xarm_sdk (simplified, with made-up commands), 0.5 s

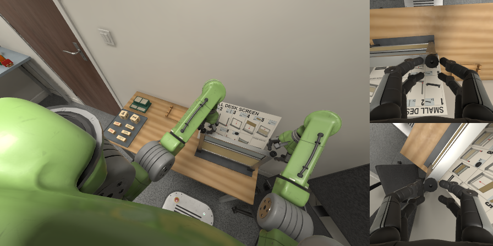R 474 -269 1036, 0 0 -100, 76 65 0, 32, tips 18 -24 147, 18 24 147, -18 23 146, -18 -23 146. L 469 77 1037, 0 0 -100, 6 100 0, 32, tips 19 24 147, 18 -24 146, -18 -23 146, -18 23 146. Base. Camera 97 27 1654, 49 21 -85, 40 -92 0
right.set_servo_cartesian([473.7, -268.5, 1036.3, 179.9, -0.2, 130.4])
right.set_gripper_position(214)
right.move_thumb(18.0, -24.0, 147.0)
right.move_index(18.4, 23.8, 146.7)
right.move_middle(-18.4, 22.6, 146.2)
right.move_ring(-18.4, -22.6, 146.3)
left.set_servo_cartesian([469.5, 76.8, 1037.3, -179.8, 0.0, 176.7])
left.set_gripper_position(213)
left.move_thumb(18.7, 23.6, 146.6)
left.move_index(18.4, -24.0, 146.5)
left.move_middle(-18.4, -23.2, 146.3)
left.move_ring(-18.4, 22.7, 146.2)
base.move(0.0, 0.0, 0.0)

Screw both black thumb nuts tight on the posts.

right.set_servo_cartesian([478.5, -251.5, 1036.9, 179.8, 0.2, 194.3])
right.set_gripper_position(216)
right.move_thumb(18.0, -24.7, 147.0)
right.move_middle(-18.4, 22.9, 146.3)
right.move_ring(-18.4, -22.9, 146.4)
left.set_servo_cartesian([459.9, 93.6, 1037.4, -179.9, 0.0, 240.5])
left.set_gripper_position(214)
left.move_thumb(18.7, 23.9, 146.5)
left.move_index(18.4, -24.8, 146.9)
left.move_middle(-18.4, -22.9, 146.9)
left.move_ring(-18.4, 22.2, 145.9)
base.move(0.0, -0.1, 0.0)
